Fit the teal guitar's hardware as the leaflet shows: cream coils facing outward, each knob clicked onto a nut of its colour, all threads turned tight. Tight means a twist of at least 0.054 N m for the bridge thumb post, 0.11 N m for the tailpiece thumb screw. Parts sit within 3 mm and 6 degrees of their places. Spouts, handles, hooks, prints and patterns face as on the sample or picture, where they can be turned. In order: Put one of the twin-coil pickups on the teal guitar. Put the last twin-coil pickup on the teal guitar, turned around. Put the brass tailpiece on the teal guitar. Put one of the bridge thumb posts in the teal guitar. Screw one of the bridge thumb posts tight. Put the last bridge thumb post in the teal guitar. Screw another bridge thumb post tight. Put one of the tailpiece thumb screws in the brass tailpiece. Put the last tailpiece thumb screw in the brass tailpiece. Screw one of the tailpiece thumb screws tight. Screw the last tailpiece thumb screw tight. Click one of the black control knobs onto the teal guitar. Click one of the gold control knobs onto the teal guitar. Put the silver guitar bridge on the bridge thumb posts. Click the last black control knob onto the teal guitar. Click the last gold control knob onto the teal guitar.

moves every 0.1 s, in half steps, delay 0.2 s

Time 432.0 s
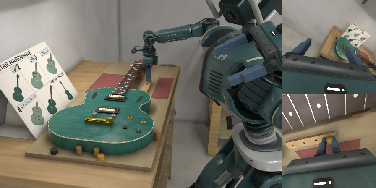C524 R508646630501600501517499599018e582580632 L540555411411546509496475597110e608593370

R478458452498474499500
R472468438501466498500
R470474433500464500500
R471478431500464500500
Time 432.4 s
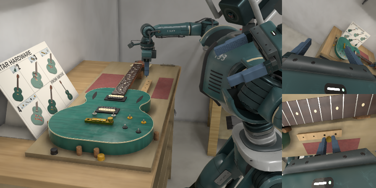C524 R505637622501600500502500600018e580580632 L540555411411546509496475597110e608593370

R470480433500462500500
R470484433500462500500
R468486432500464500500e445508494
R468486432500464500500e442502492
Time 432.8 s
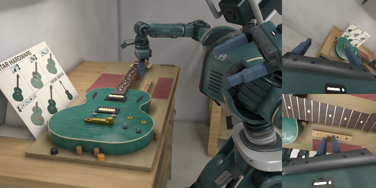C524 R498632607501600501474500597018e570583632 L540555411411546509496475597110e608593370

R470486433498464499500
R470488433498464499500
R470490433500462500500
R470490433499462502500
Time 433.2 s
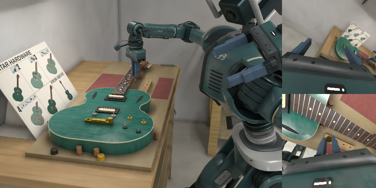C524 R491629591501600500448501586018e557584629 L540555411411546509496475597110e608593370

R470490433499464502500
R470490433500464500500
R468492432500464500500
R470492433500464500500
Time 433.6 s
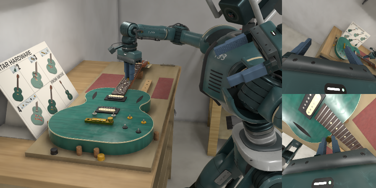C524 R486627578501600500429500570018e543586624 L540555411411546509496475597110e608593370

R471492431500464500500
R470492433499464502500
R470494433499462502500
R470496433500462500500e448490451
